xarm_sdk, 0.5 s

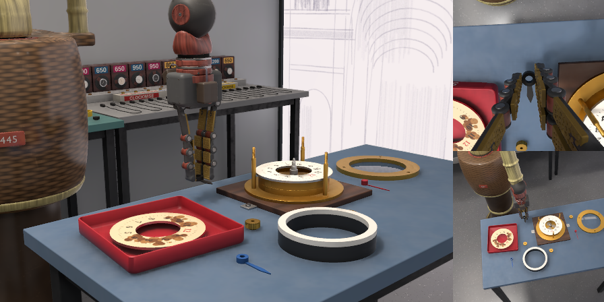R 403 311 60, 0 1 -100, -26 97 1, 18. Camera 1341 -67 334, -88 41 -23, 43 91 -1
arm.set_servo_cartesian([403.1, 311.0, 60.3, 179.6, 0.4, -165.2])
arm.set_gripper_position(117)

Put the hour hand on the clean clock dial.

arm.set_servo_cartesian([422.6, 377.7, 138.9, 179.8, 0.1, -165.2])
arm.set_gripper_position(0)
